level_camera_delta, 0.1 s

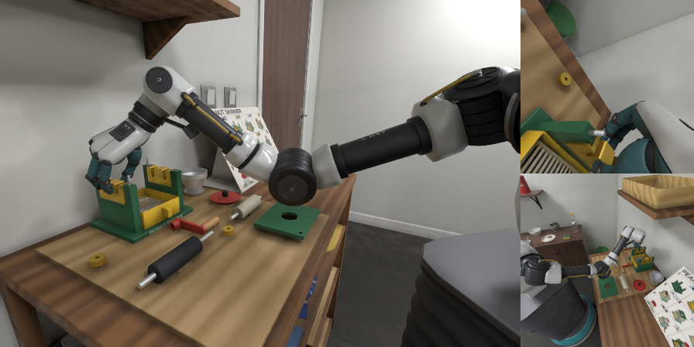R -305 181 494, -37 88 28, -49 8 -87, 18, tips 16 31 124, 24 63 125, 6 64 125, -10 43 56, -22 42 51. Base. Camera 303, 1 29 96, 100 -2 0

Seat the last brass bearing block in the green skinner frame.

R501500500500500500485t501513496i498492497m499493497r500500500l501500500
